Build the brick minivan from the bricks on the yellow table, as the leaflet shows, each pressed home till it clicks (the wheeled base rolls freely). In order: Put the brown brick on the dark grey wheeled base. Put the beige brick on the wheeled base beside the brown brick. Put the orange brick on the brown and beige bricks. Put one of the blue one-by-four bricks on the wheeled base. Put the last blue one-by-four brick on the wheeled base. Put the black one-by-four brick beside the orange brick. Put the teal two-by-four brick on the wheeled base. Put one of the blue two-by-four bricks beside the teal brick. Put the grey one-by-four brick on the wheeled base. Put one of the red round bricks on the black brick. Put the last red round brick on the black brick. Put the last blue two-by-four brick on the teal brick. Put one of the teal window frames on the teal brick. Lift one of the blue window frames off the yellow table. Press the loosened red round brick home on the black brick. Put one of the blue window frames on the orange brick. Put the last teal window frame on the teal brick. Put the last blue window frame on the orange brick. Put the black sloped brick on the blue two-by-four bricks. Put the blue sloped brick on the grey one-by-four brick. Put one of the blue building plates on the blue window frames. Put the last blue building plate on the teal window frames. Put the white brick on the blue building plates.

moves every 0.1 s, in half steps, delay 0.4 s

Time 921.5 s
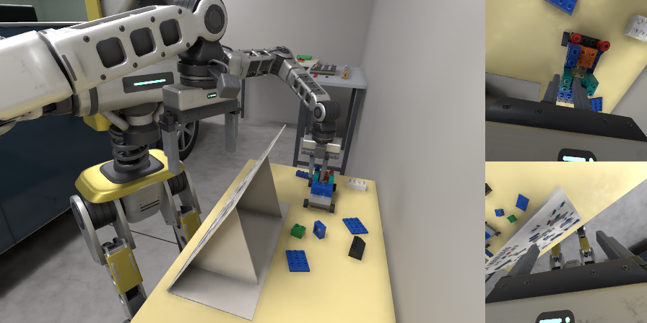C527 R487554357500600500430500428110e436517309 L563609447500600500595500468025e532531507

L509498437500586500500
L501500434500586500500
L489502434500586500500
L483504436500586500500e531502450
L481510439500586500500
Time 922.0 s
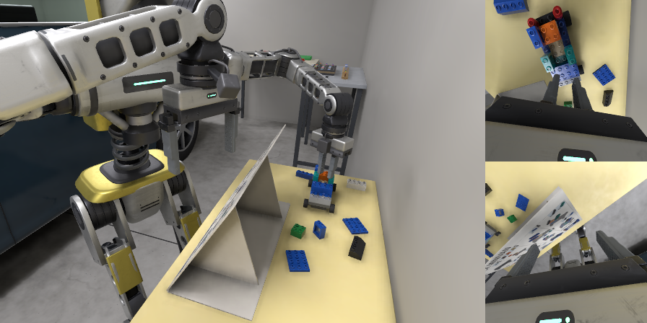C527 R487554357500600500430500428110e436517309 L567604433500600500551500414036e540533498

L479518440500586500500
L478526443500586500500
L481530444500584500500
L481534448500584500500
L482534450498582501500e514508452
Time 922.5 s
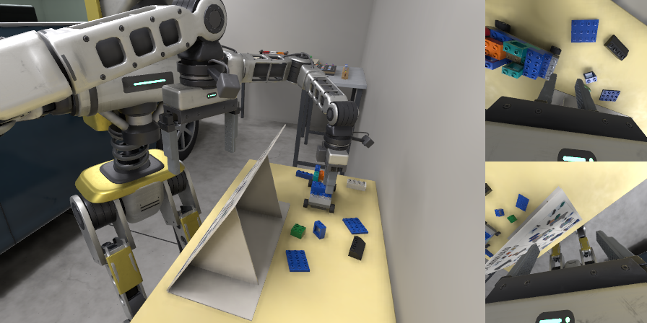C527 R487554357500600500430500428110e436517309 L563606415500600501472501404036e548535484

L487530461498566501500
L491520473499548498500
L494512485499526498500
L497504495500508500500
hold
